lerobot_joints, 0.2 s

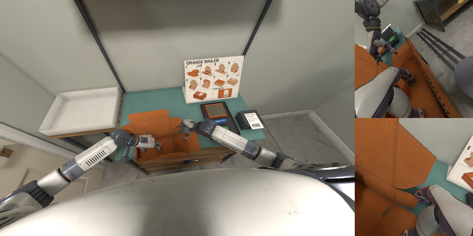R joints 10 37 -46 108 24 -48 49, 439 -92 887, -9 36 -93, 99 17 -4, 79, tips 15 0 125, 21 94 125, 4 95 125, -13 95 122, -28 96 107. L joints 19 44 -55 105 68 -53 -50, 363 112 867, 1 0 -100, -3 100 0, 62, tips 15 -9 124, 24 -88 125, 7 -84 125, -10 -40 65, -22 -40 59. Torso joints 870. Base. Head -9 57. Camera 116 -11 1568, 54 -8 -84, -15 -99 0
{"right_j1.pos": 10.3, "right_j2.pos": 37.4, "right_j3.pos": -46.2, "right_j4.pos": 107.9, "right_j5.pos": 24.0, "right_j6.pos": -47.6, "right_j7.pos": 48.9, "right_grip.pos": 83, "right_thumb_x.pos": 14.7, "right_thumb_y.pos": -0.1, "right_thumb_z.pos": 124.7, "right_index_x.pos": 20.8, "right_index_y.pos": 94.0, "right_index_z.pos": 125.3, "right_middle_x.pos": 4.2, "right_middle_y.pos": 94.5, "right_middle_z.pos": 125.5, "right_ring_x.pos": -12.5, "right_ring_y.pos": 94.6, "right_ring_z.pos": 121.9, "right_little_x.pos": -27.8, "right_little_y.pos": 95.8, "right_little_z.pos": 106.7, "left_j1.pos": 18.7, "left_j2.pos": 43.5, "left_j3.pos": -55.4, "left_j4.pos": 104.7, "left_j5.pos": 67.9, "left_j6.pos": -53.1, "left_j7.pos": -50.2, "left_grip.pos": 65, "left_thumb_x.pos": 15.4, "left_thumb_y.pos": -9.0, "left_thumb_z.pos": 124.5, "left_index_x.pos": 23.6, "left_index_y.pos": -88.4, "left_index_z.pos": 125.5, "left_middle_x.pos": 6.7, "left_middle_y.pos": -83.9, "left_middle_z.pos": 124.9, "left_ring_x.pos": -9.6, "left_ring_y.pos": -40.4, "left_ring_z.pos": 65.5, "left_little_x.pos": -21.6, "left_little_y.pos": -39.5, "left_little_z.pos": 59.0, "t1.pos": 870.4, "forward.pos": 0.0, "left.pos": 0.0, "turn_left.pos": 0.0, "pan.pos": -8.6, "tilt.pos": 57.3}

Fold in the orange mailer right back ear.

{"right_j1.pos": 6.2, "right_j2.pos": 37.2, "right_j3.pos": -45.7, "right_j4.pos": 111.0, "right_j5.pos": 19.4, "right_j6.pos": -48.3, "right_j7.pos": 51.3, "right_grip.pos": 75, "right_thumb_x.pos": 14.7, "right_thumb_y.pos": 2.9, "right_thumb_z.pos": 124.7, "right_index_x.pos": 20.8, "right_index_y.pos": 91.0, "right_index_z.pos": 125.3, "right_middle_x.pos": 4.2, "right_middle_y.pos": 93.5, "right_middle_z.pos": 125.5, "right_ring_x.pos": -12.5, "right_ring_y.pos": 90.6, "right_ring_z.pos": 121.9, "right_little_x.pos": -27.8, "right_little_y.pos": 92.8, "right_little_z.pos": 107.7, "left_j1.pos": 18.5, "left_j2.pos": 43.0, "left_j3.pos": -55.8, "left_j4.pos": 103.2, "left_j5.pos": 67.7, "left_j6.pos": -52.7, "left_j7.pos": -50.9, "left_grip.pos": 49, "left_thumb_x.pos": 15.4, "left_thumb_y.pos": -20.0, "left_thumb_z.pos": 124.5, "left_index_x.pos": 23.6, "left_index_y.pos": -82.4, "left_index_z.pos": 125.5, "left_middle_x.pos": 5.7, "left_middle_y.pos": -78.9, "left_middle_z.pos": 124.9, "left_ring_x.pos": -9.6, "left_ring_y.pos": -40.4, "left_ring_z.pos": 62.5, "left_little_x.pos": -20.6, "left_little_y.pos": -39.5, "left_little_z.pos": 57.0, "t1.pos": 869.5, "forward.pos": 0.0, "left.pos": 0.0, "turn_left.pos": 0.0, "pan.pos": -8.6, "tilt.pos": 57.3}
